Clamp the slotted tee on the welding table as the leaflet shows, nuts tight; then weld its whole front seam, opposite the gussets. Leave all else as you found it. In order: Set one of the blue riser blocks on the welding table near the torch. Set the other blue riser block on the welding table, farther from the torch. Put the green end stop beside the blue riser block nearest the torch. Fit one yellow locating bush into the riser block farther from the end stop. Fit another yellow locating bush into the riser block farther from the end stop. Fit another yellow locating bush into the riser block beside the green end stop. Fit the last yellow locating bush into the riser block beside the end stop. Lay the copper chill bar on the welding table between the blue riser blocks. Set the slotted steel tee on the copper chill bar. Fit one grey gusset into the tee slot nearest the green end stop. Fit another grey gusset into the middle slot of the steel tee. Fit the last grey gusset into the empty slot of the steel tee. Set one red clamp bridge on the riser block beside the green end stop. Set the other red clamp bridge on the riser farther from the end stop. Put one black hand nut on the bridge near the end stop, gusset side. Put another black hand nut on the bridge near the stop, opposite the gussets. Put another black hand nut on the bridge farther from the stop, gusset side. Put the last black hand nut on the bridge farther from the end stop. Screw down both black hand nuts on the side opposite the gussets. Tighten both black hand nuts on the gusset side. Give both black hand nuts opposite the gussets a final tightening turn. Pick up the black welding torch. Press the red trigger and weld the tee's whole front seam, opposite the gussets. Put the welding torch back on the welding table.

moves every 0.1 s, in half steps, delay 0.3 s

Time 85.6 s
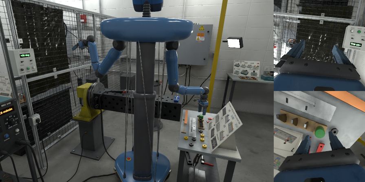C518 R656678610501600500479500598062e579606595 L346533670424542549446500416094e410584629

R496538501
R499544502
R500542500
R500534500
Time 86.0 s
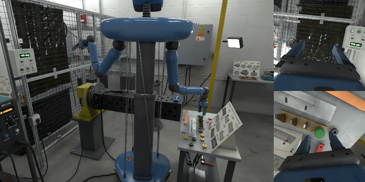C518 R657680611500600500479500598062e580606595 L346533670424542549446500416094e410584629

R500524500
hold
R500502500
R500500500500500500460
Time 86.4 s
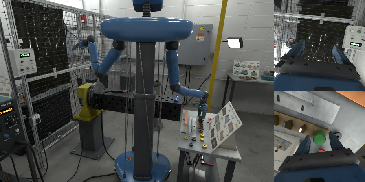C518 R656689611499600500479500598062e582606596 L346533670424542549446500416094e410584629

R498500500500500500460
R500500500500500500460
R500500500500500500460
R500498500500500500460
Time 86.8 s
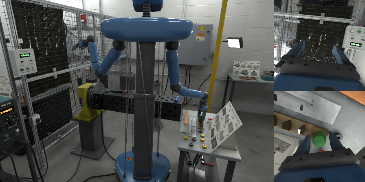C518 R656691611500600500479500598062e583605596 L346533670424542549446500416094e410584629

R500498500500500500490
R500498500500500500490
R500498500500500500490
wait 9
R498466499
R494434501
R474416513500492500500
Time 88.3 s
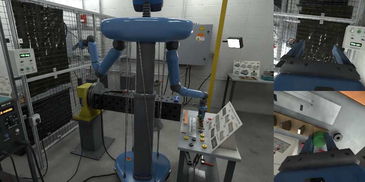C518 R656691611500600500479500598040e583605596 L346533670424542549446500416094e410584629

R451408525500484500500
R437408537500476500500
R434414550500470502500
R434422558500464502500
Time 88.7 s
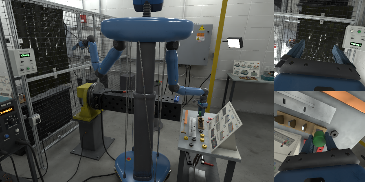C518 R654680612500600500477500597040e577606595 L346532670424542549446500416094e410584629

R434424563500460502500
R432426563502456501500
R430430566502452500500
R431434569501450498500
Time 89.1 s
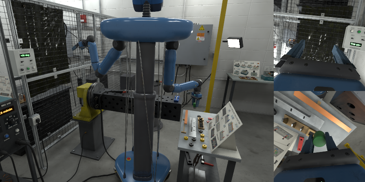C518 R640661622500600499456500590040e566607592 L346533670424542549446500416094e410584629

R432436573505448497500
R437440582511446493500
R440444588513446488500
R436448589513446488500
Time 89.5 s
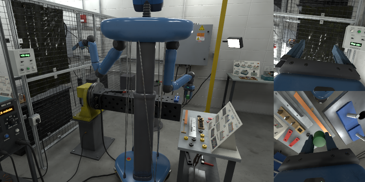C518 R625646637501600500428501569040e563606589 L346533670424542549446500416094e410584629

R429454586514444490500
R420458581513444493500
R412462576511446495500
R407466572511448495500
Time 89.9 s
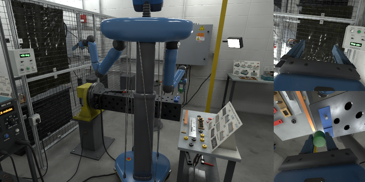C518 R611634655507599509407503535040e565607589 L346533670424542549446500416094e410584629

R402470567509448496500
R396474560507448496500
R394480552506450499500
R388486545504450499500
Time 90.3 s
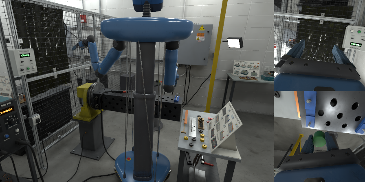C518 R592626671506598520400507496040e568607592 L346533670424542549446500416094e410584629

R384492540502450500500
R384500530500452498500
R382506522497454497500
R382516514493456498500
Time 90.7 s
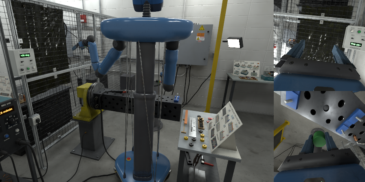C518 R569622683500597525409511460040e568606600 L346533670424542549446500416094e410584629

R386526507489458497500
R395542494484462494500
R407558485479466491500
R433576480477472491500
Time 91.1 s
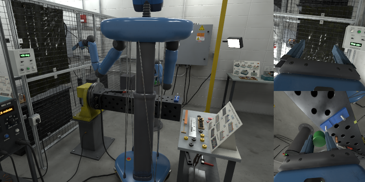C518 R544625688495598521429511431040e564605608 L346533670424542549446500416094e410584629

R458584482482482492500
R479574489489492497500
R491556496496496499500
R498530499
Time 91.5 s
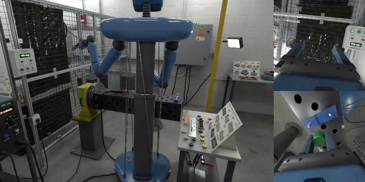C518 R524638685498600505449503414040e558604614 L346533670424542549446500416094e410584629

hold
hold
hold
hold
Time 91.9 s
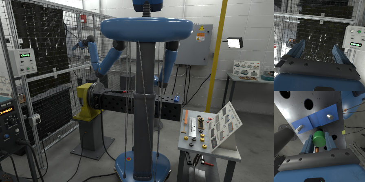C518 R521651684500600499453499412040e557604614 L346533670424542549446500416094e410584629

R500498500502500500500
R500502498
R499504496
R500506498
R500508500
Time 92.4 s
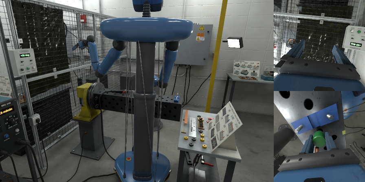C518 R521651684500600500453500412040e557604613 L346533670424542549446500416094e410584629

R500508500
R500508500
R500508500
R500508498
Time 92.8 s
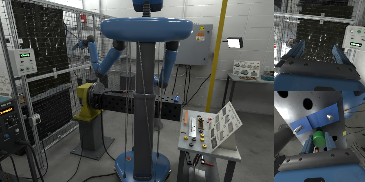C518 R521653684500600500453500412040e558604613 L346533670424542549446500416094e410584629

R501508498
R500512498
R500510502
R500508502
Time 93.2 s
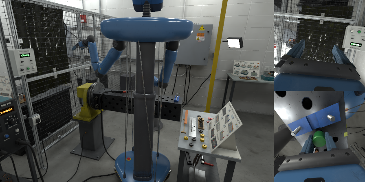C518 R521655684500600500453500412040e558604613 L346533670424542549446500416094e410584629

R500506500
R500506500
R500506500
hold
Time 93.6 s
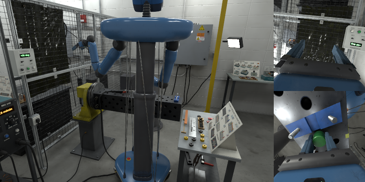C518 R521658684500600500453500412040e558604612 L346533671424542549446500416094e410584629

R500500500
hold
hold
R500496500
hold
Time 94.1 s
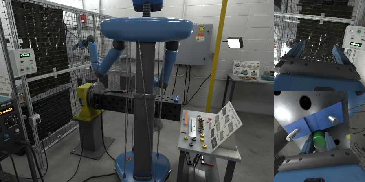C518 R521659684500600500453500412040e558604612 L346533670424542549446500416094e410584629

hold
hold
R500500500500500500511
hold
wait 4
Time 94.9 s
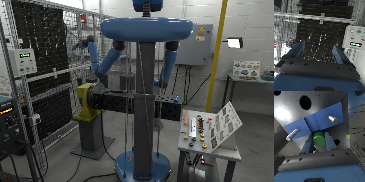C518 R521659684500600500453500412040e558604613 L346533670424542549446500416094e410584629

R500494498500500500503
R500468500
R503438503500502500500
R519418516500510500500
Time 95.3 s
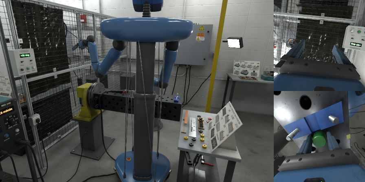C518 R521660684500600500453500412051e558604613 L346533670424542549446500416094e410584629

R537412532502518500500
R563426546505528503500
R586448554507538504500
R603470548507542502500
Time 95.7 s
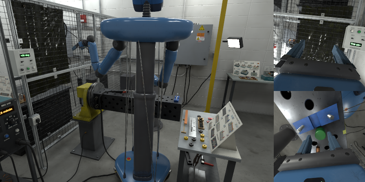C518 R522650684500600500452500413054e557603614 L346533670424542549446500416094e410584629

R613482537506544500500
R617492521504546501500
R618500509502546500500
R619506498500546500500
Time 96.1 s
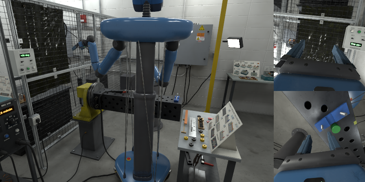C518 R540635696498600505429502429054e561602619 L346533670424542549446500416094e410584629

R619512488498546500500
R618516478496546499500
R616518468494544500500
R611520459494546500500
